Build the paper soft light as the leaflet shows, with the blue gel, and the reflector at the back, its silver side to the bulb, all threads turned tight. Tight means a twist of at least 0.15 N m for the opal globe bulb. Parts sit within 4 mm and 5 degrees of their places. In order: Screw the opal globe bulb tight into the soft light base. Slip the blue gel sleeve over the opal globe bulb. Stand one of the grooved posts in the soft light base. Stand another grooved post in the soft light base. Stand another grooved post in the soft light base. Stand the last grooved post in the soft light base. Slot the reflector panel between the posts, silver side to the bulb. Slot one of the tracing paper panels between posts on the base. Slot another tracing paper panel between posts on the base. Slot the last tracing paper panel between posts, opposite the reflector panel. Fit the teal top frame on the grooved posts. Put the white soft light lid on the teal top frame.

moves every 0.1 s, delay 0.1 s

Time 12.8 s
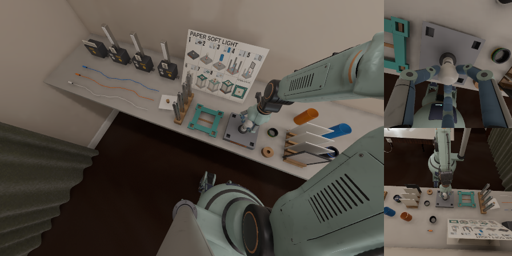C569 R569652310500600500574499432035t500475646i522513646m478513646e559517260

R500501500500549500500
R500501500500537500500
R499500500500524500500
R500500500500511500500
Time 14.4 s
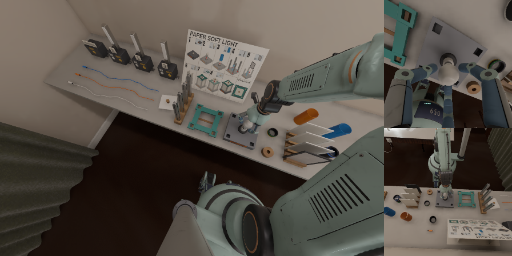C569 R568652310500600500595500469049t500468646i528516647m472516646e559517260

R500500500499445500500
R501500500500445500500
R501500500500445500500
R500500500499446500500
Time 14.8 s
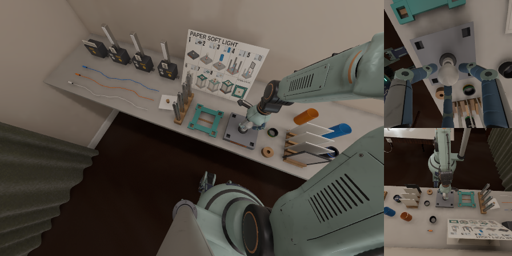C569 R569652310500600500591500541049t500468646i528516647m472516646e559517260

R500500500499445500500
R500500500500445500500
R500500500500445500500
R500500500500446500500
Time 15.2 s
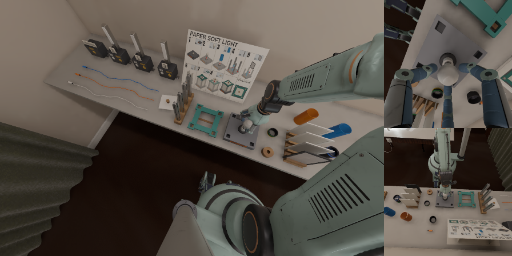C569 R569652310500600500522500598049t500468646i528516647m472516646e559517260

R500500500499445500500
R500500500499444499500
R499500500500445500500
R500500500500445500500
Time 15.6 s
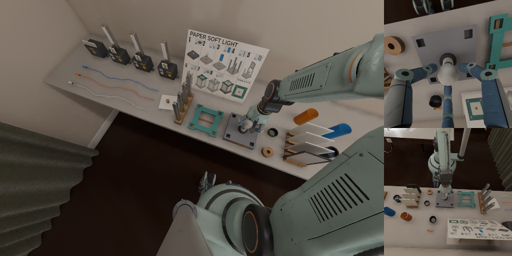C569 R569652310500600500443500582049t500468646i528516647m472516646e559517260

R500500500500446500500
R500500500500445500500
R500500500500445500500
R500500500500445499500
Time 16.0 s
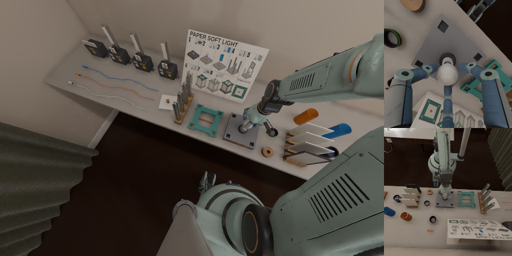C569 R569652310499600500401499513049t500468646i528516647m472516646e559517260

R500500500500445499500
R500500500500445500500t500504500i496498500m504498500
R500500500499445500500
R500500500499449500500i496497500m504498500
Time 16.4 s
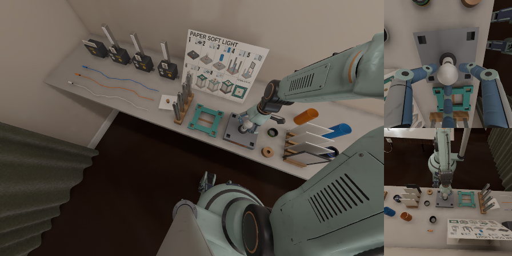C569 R569652310500600500423500436048t500468646i528516647m472516646e559517260

R500500500500468500500t500504500i496497500m504498500
Ri496497500m504498500
R500500500500498500500t500501500i498499500m504498500
Ri498499499m501499499
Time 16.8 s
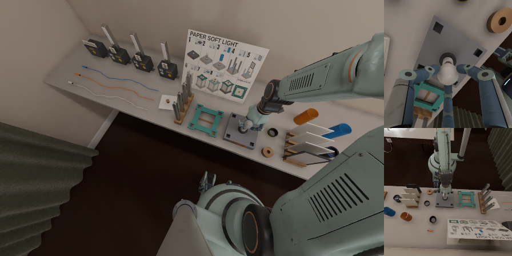C569 R569652310500600499462499407039t500472646i524514647m476514647e559517260

Rt500505498i492496497m507496497
R500500500500504500500t500511496i486492494m513493494
R500500500501524500500t500514495i483490492m516491493
R500500500501544500500
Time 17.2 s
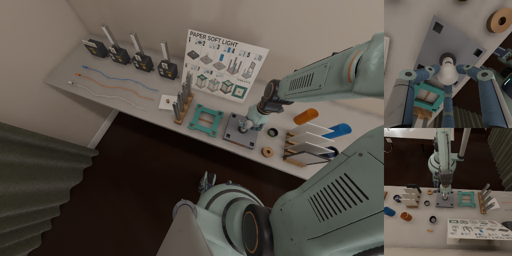C569 R569652310500600499461499408036t500473646i523513647m478513646e559517261

R500500501500553500500t500512496
R500500501500555500500
R501500501500556500500i483491492
R501500500500555500500m514490493
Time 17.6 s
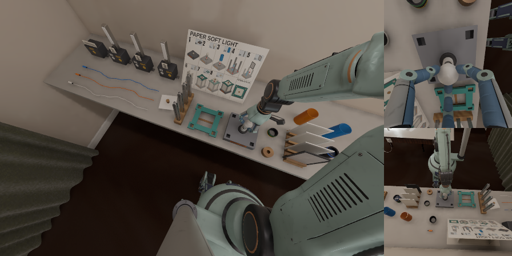C569 R569652310500600500414500449035t500474646i523513646m479513646e559517261

R501500500500556500500
R501500500501555500500
R501500500501555500500
R501500500500555500500
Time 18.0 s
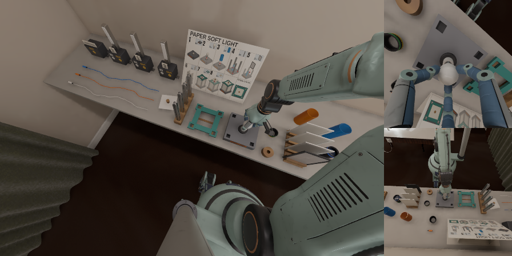C569 R569652310500600500408500540035t500474646i522513646m479513646e559517260

R501500500500556501500
R501500500501556500500
R502500500501556500500
R501500500500555500500
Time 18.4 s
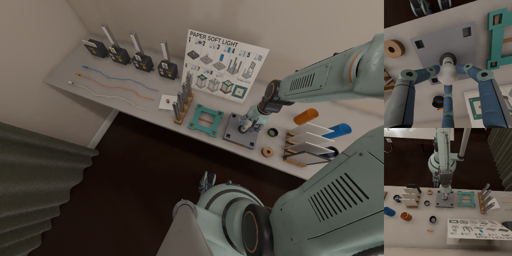C569 R569652310500600500468500595035t500474646i523513646m479513646e559517260

R501500500500555500500
R501500499501556500500
R501500499501555500500
R501500499500555500500
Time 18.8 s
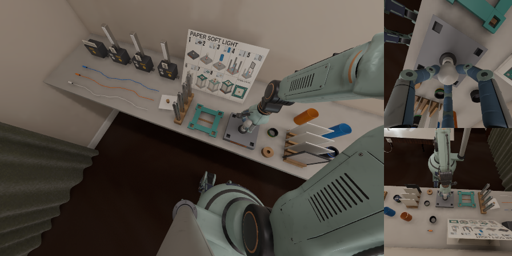C569 R569652310500600500549500587035t500474646i523512646m479513646e559517260

R501500499500556500500
R500500499501556500500
R500500499501555500500
R500500499500556500500
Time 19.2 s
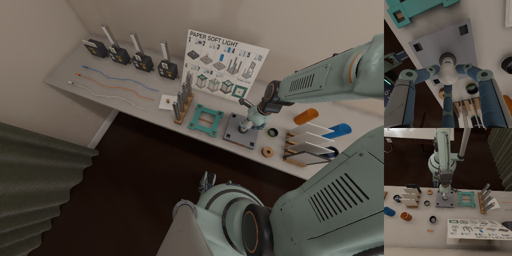C569 R569652310500600500594500533035t500474646i523512646m479512646e559517260

R500500499500555500500
R500500499500555500500
R500500500500556500500
R500500500500555500500
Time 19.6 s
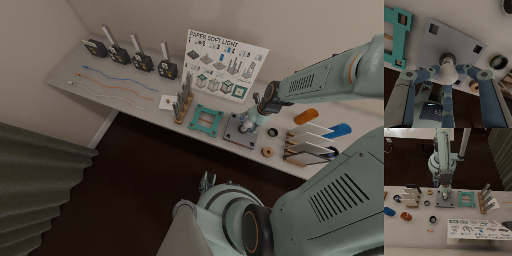C569 R569652310500600500582500443035t500474646i523512646m479512646e559517260

R500500500500555500500
R500500500500552500500
R500500500500534500500
R500500500500513499500
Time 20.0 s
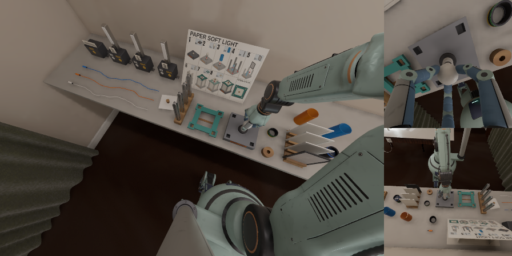C569 R569652310500600500523500403035t500474646i522512646m479512646e559518261

Rt500510496i486492494m511492495
Rt500508496i489494495m509494496
hold
Rt500509497
Rt500507498i492495497m507495497
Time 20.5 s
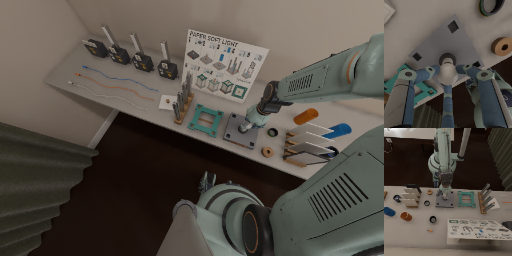C569 R569652310501600500503500400036t500473646i522513646m478512646e559518261

R500500500500498500500t500502499i497498499m503498499
R500500500500491500500t500499500i501501500m499501500
R500500500500473500500t500497500i503502500m497502500
R500500500499455500500t500496500i504502500m497502500
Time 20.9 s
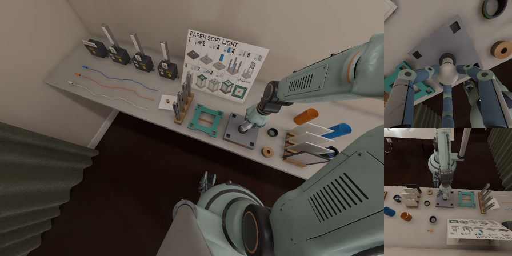C569 R569652310501600500514500401039t500472646i523514647m477512646e559518261

R500500500499447500500
R500500500500445500500t500499500i503501500m497502500
R500500500500445500500t500499500i502501500
R500500500500445500500m498502500
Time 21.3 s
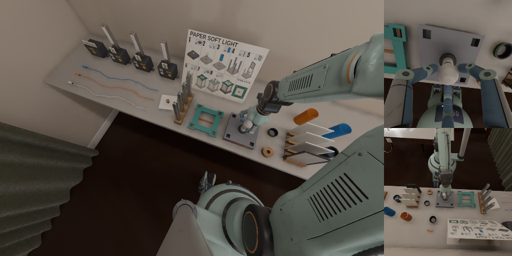C569 R569652310500600500580500440046t500469646i527515647m474515646e559518261

R500500500500445500500
R500500500500444500500
R500500500499444500500
R500500500499445500500
